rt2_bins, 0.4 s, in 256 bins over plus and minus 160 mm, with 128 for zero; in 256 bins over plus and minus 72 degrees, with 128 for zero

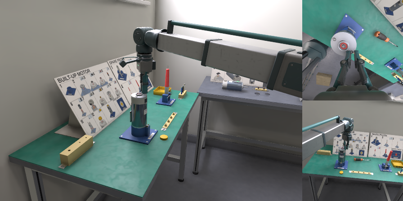R 798 -342 211, 0 0 -100, 63 -78 1, 8. Base. Camera 452 498 500, 33 -88 -35, -93 -35 2

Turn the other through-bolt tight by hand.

0 132 125 128 128 129 195 222 128 128 128
